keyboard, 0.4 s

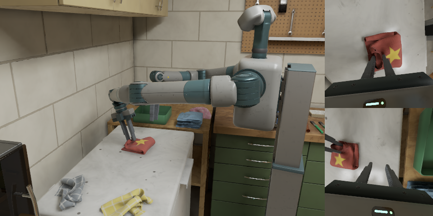R -49 565 1559, -7 98 -16, 40 17 90, 50. L -170 619 1372, 30 94 -14, 86 -33 -39, 27. Base. Camera 665, 0 30 95, 100 -1 0

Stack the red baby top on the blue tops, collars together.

L> a7 r2 w4 i3 j7 x1
